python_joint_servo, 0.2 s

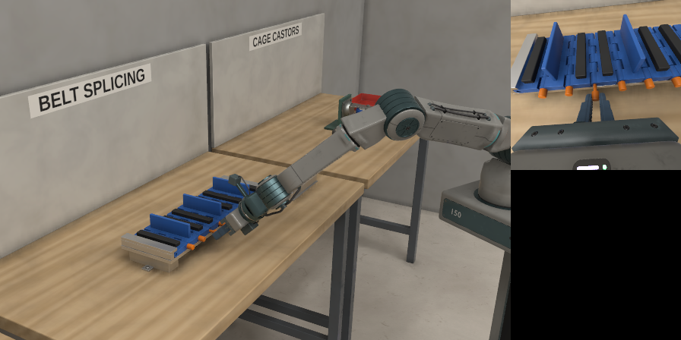R joints 9 68 -23 67 138 -19 87, 734 -373 53, 33 -64 -69, -88 -47 0, 12. Torso joints 601. Base. Camera 1429 899 802, -50 -79 -36, -85 53 0
arm.servo_j([0.155, 1.192, -0.402, 1.176, 2.410, -0.331, 1.521])
arm.gripper.move(0.012)
torso.move(0.601)
base.move(0.000, 0.000, 0.000)

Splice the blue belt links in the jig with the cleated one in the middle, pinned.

arm.servo_j([0.199, 1.211, -0.366, 1.115, 2.411, -0.354, 1.482])
arm.gripper.move(0.000)
